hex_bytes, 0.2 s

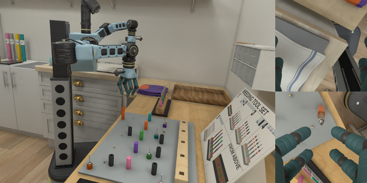R -34 309 975, 0 100 1, -72 -1 70, 26, tips 19 -21 131, 19 21 131, -19 20 131, -19 -20 131. L -46 167 1606, 0 100 0, 21 0 -98, 112, tips 19 66 131, 19 -66 131, -19 -66 131, -19 66 131. Base. Camera 466, 2 29 96, 100 -6 0

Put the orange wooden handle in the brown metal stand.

80D7F88088087FF810C4C800800800800800800800800800800800800800800800800800800000800800800800800800800800800800800800800800800
